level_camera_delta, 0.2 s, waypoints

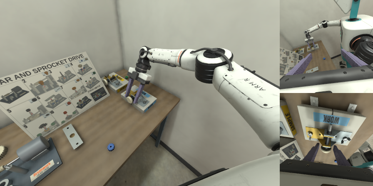R -51 438 419, -33 87 -36, 74 0 -68, 62. L -313 118 -20, 76 45 46, 51 2 -86, 128. Base. Head -17 43. Camera 1362, 0 69 73, 100 0 0

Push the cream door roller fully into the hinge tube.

R501497501 L500500500
